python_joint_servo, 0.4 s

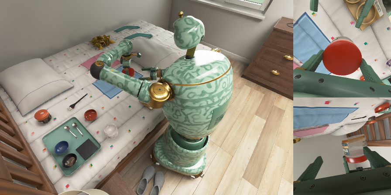R joints 64 34 -83 129 -7 -60 90, 513 33 181, 74 65 -18, -66 75 4, 110. L joints 123 32 -100 101 132 -103 147, 555 131 228, -1 0 -100, -73 68 1, 93. Torso joints 125. Base. Camera -158 587 923, 48 -44 -76, -65 -76 2
right.servo_j([1.118, 0.587, -1.456, 2.245, -0.117, -1.045, 1.576])
right.gripper.move(0.110)
left.servo_j([2.147, 0.565, -1.740, 1.763, 2.310, -1.801, 2.563])
left.gripper.move(0.093)
torso.move(0.125)
base.move(0.000, 0.000, 0.000)

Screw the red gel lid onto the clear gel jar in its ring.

right.servo_j([1.023, 0.515, -1.484, 2.132, -0.535, -0.889, 1.683])
left.servo_j([2.212, 0.526, -1.799, 1.747, 2.334, -1.748, 2.855])
left.gripper.move(0.070)
